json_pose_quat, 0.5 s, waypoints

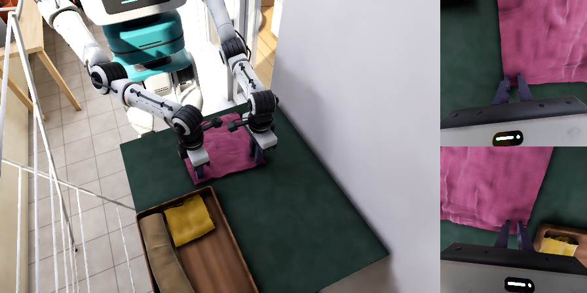R 575 4 14, 2 0 -100, 100 4 2, 20. L 598 203 14, 2 0 -100, -100 -4 -2, 20. Base. Camera 1017 -73 784, -54 19 -82, 38 93 -3
{"right": {"position": [0.575, 0.004, 0.014], "rotation": [0.007, 0.692, 0.722, 0.007], "gripper": 0.020}, "left": {"position": [0.598, 0.203, 0.014], "rotation": [0.008, -0.722, 0.692, -0.006], "gripper": 0.020}, "base": [0.000, 0.000, 0.000]}

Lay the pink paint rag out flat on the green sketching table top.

{"right": {"position": [0.577, 0.004, 0.022], "rotation": [0.008, 0.692, 0.722, 0.008], "gripper": 0.023}, "left": {"position": [0.599, 0.203, 0.022], "rotation": [0.011, -0.721, 0.693, -0.013], "gripper": 0.023}}
